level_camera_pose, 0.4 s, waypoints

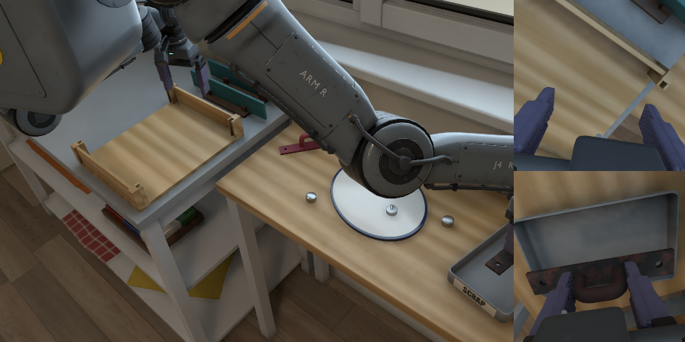R 382 757 567, -1 100 0, 82 1 57, 55. L -269 661 1048, 0 100 0, 93 0 -37, 94. Base. Camera 1643, -9 68 73, 99 14 0
R596689392499600500582501557055 L433665512500600500593500463094 B500500500

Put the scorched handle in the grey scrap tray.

R596704392500600500582500557045
